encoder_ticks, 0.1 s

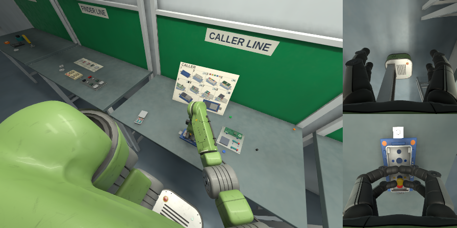R joints -39 22 35 44 131 129 -7, 492 123 39, 0 -6 -100, -100 1 0, 0, tips 18 -8 130, 18 5 130, -18 14 131, -18 -14 131. L joints 93 -22 81 52 56 -143 137, 62 597 95, 0 0 -100, 99 -11 0, 126, tips 18 74 147, 18 -74 147, -18 -74 147, -18 74 147. Torso joints 702. Base. Camera 97 43 742, 53 32 -78, 52 -85 0
1603,2293,2451,2546,3537,3514,1965,0,18,-8,130,18,5,130,-18,14,131,-18,-14,131,3104,1799,2965,2637,2689,418,3612,126,18,74,147,18,-74,147,-18,-74,147,-18,74,147,702,0,0,2048

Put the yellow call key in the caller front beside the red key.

1604,2291,2447,2551,3543,3506,1969,0,18,-8,130,18,2,129,-18,9,128,-18,-10,129,3104,1801,2964,2636,2689,419,3612,126,18,74,147,18,-74,147,-18,-74,147,-18,74,147,702,0,0,2048
